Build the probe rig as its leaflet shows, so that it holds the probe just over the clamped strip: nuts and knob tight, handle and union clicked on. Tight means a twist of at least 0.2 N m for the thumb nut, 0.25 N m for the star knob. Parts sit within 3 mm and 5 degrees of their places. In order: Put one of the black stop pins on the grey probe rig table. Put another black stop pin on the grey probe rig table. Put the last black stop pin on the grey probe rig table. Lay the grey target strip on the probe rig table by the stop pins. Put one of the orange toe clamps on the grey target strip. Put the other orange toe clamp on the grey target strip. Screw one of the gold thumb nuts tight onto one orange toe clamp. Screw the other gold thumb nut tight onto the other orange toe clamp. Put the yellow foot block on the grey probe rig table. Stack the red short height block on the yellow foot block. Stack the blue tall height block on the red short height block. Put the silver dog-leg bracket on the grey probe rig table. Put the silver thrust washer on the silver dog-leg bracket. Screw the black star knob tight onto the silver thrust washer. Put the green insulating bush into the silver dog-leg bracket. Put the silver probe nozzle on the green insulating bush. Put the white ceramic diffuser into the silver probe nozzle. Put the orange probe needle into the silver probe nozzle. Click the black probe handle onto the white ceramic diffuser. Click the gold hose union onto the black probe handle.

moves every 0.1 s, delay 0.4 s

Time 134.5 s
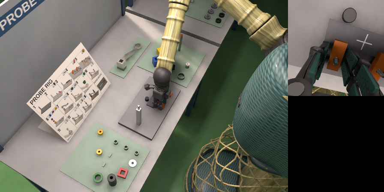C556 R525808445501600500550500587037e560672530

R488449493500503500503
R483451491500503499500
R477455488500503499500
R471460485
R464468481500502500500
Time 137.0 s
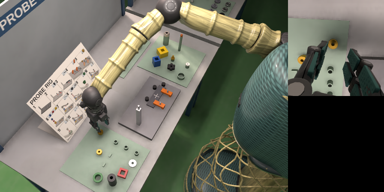C556 R450798405502600500569499572043e529687480

hold
hold
hold
R500506500500501499500
R500513500501501499500
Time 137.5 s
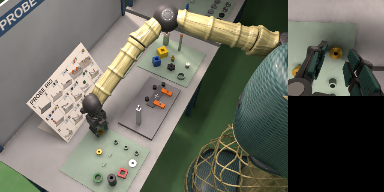C556 R449807405500600500570500572043e527694478

R501516499
R501513499
R501507499
R500502500
hold
R500500500500500500470
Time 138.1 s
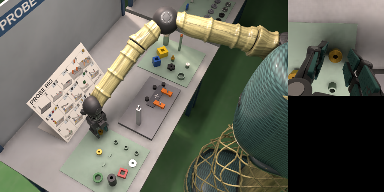C556 R449811405501600501571499571043e526697477

hold
hold
hold
R500497500
R501485500500499500500
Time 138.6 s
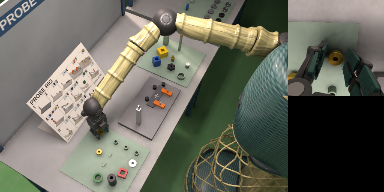C556 R449813405501600501570499571036e526698476

R503471501500497500500e505478506
R508459505500496500500e508469512
R514453509500495500500e511466519
R520453514500495500500e515463525
R526457517500494499500e518464528
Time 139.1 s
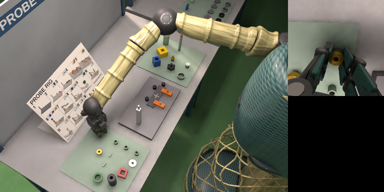C556 R449811405501600501570499571024e527696477

R531462520499494499500
R534466522500495499500
R537470525500495499500
R539474526500494499500
R541478527500494499500
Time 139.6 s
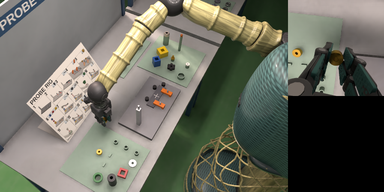C556 R457788410500600501563500578024e533678488

R542481528500494499500
R542485529500494498500e530482534
R543488529500495498500
R544491529500495499500
R545495529500494499500
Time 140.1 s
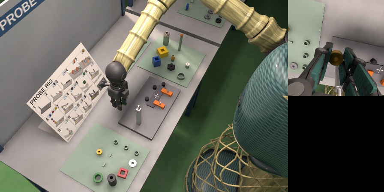C556 R479772425499600500554500584024e550661511

R544499530500494499500
R544502529500494499500
R544507529500495499500
R543511528501495499500
R541517528501494499500
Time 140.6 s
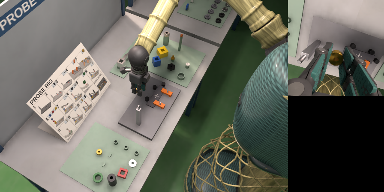C556 R500767439500600500546500589024e565655526

R539523526500494499500
R535531523500494499500
R529537519500495500500
R521542513500495500500
R513542508500495500500
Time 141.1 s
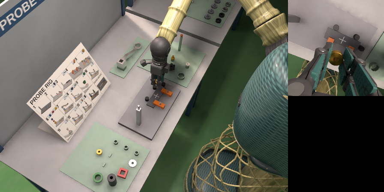C556 R522771455500600500536500593024e582656542

R506536503
R502526500501498500500
R500512500
R500503500500500500500
hold
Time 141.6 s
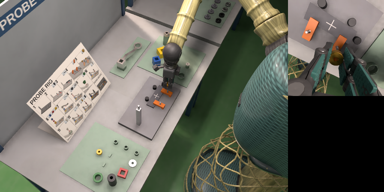C556 R536792464501600500527500596024e586667551

hold
R500504500
R501508500
R501512500
R500513500
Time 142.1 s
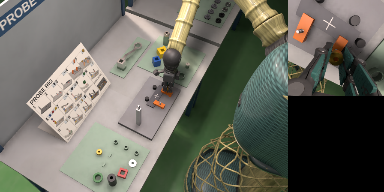C556 R537799464501600500525500597024e583671550

R500509499
hold
hold
R500501500500521500500
R500501500500543500500e502507503
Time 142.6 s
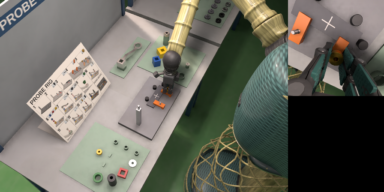C556 R536803464501600500525500597024e581673550

R500501500501552499500
R500501500500552499500
R501501500500553499500e503508504
R501501500501553499500
R501501500501552499500
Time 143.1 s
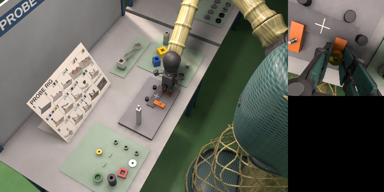C556 R537804464500600500553500585024e581674550

R501501500500552499500e502508503
R500501500500553499500
R501501500500553499500e502508504
R500501500500553499500
R500501500500552499500
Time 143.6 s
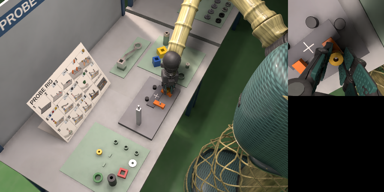C556 R537804464500600500600500505024e582677552

R500501500500553499500e502509503
R500501500500553499500
R500501500500553499500
R500501500500553499500e502509504
R500501500500553499500
